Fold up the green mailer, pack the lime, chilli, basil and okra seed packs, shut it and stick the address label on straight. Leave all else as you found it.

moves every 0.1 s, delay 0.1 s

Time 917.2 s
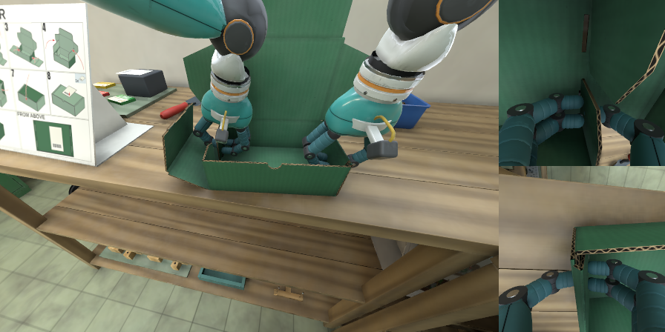C540 R540553310498598521400497505009t500487628i512513630m488513631e601460273 L486556331480594528403478505000t500511629i512494630m488496627e431474293 E504540

hold
L499505499t500491495i500506496m500506498
L499502499t500501500i500501500m500501500
L499501500t500502500i500499500m500499500
R499499501 L500499500t500503500i500497500m500497500
L500490500t500503500i500496500m500496500
L500479499t500507500i500489499m500490501
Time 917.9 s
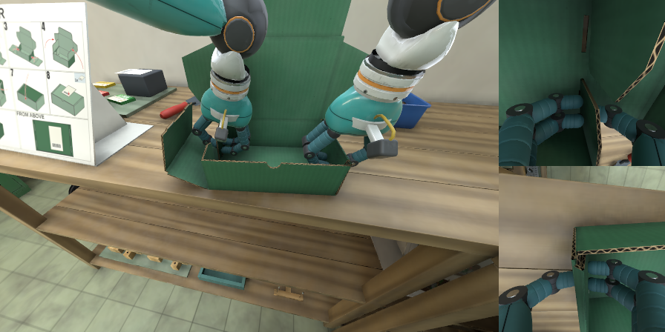C540 R539552310498598521400497505009t500487628i512513630m488513631e601459273 L486555330480594527403477505003t500514629i512493631m488495627e431474292 E504540

L500471500t500515500i500483500m500482502
L500468501t500519504i500477505m500474507
L500471496t500520512i500472516m500470518
L499475490t500522514i500473515m500472516
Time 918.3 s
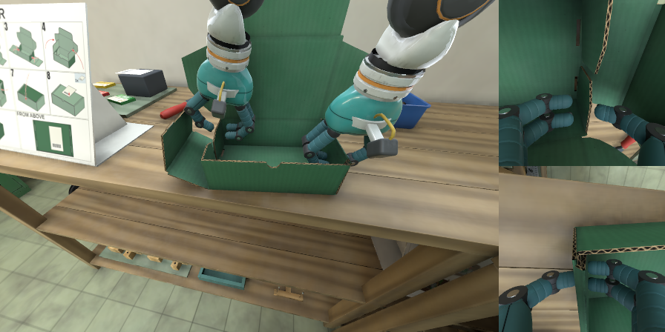C540 R539552310498598521400497505009t500487628i512513630m488513631e601459273 L486545330480594527403478505024t500523629i512481630m488483629e429468293 E504540

L499477487t500518512i500481510
L501478488499500499500m500491503e496484499
L506483489497499495500
L511487492496498489500
